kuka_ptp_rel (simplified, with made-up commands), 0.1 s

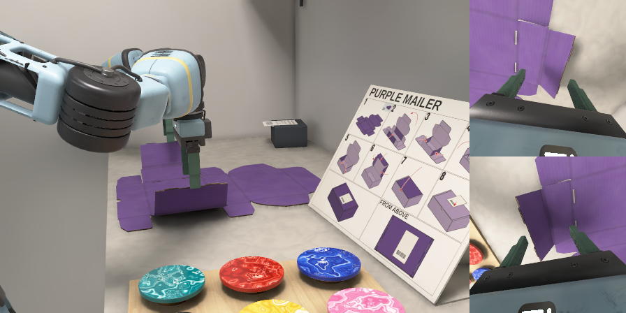R joints 73 32 -71 96 -112 95 -115, 464 -156 109, 0 1 -100, 10 100 1, 84. L joints 62 34 -48 87 57 -104 31, 507 252 109, 0 0 -100, 12 99 0, 84. Torso joints 505. Base. Camera 242 -1061 397, 32 91 -26, 94 -34 -4

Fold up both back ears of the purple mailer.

R: PTP_REL {A1 0.91, A2 -1.42, A3 0.30, A4 -4.06, A5 0.35, A6 -0.82, A7 -2.58}
L: PTP_REL {A1 2.00, A2 -2.35, A3 -0.49, A4 -4.43, A5 -0.70, A6 0.46, A7 -1.57}
